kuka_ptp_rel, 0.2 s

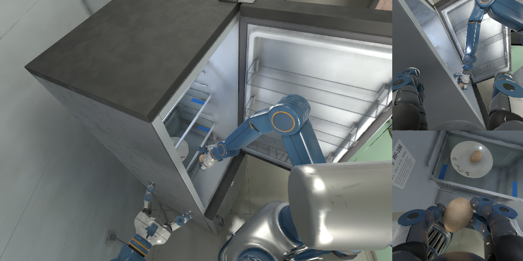R joints -13 34 -3 124 28 -11 36, 506 -47 219, 53 27 -80, 50 -87 3, 36, tips 0 -30 115, 15 28 117, -16 30 117. L joints 18 -10 -15 124 60 89 -55, 327 202 532, 32 -94 -11, -89 -26 -36, 115, tips 0 72 116, 15 -71 117, -15 -71 117. Torso joints 254. Camera 71 181 1168, 51 -27 -82, -64 -75 -15

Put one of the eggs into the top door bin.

R: PTP_REL {A1 4.99, A2 -7.78, A3 2.16, A4 3.14, A5 -6.01, A6 8.69, A7 -4.10}
R: GRIP(21.2)
L: PTP_REL {A1 0.03, A2 0.04, A3 -0.05, A4 -0.04, A5 -0.02, A6 0.08, A7 -0.03}
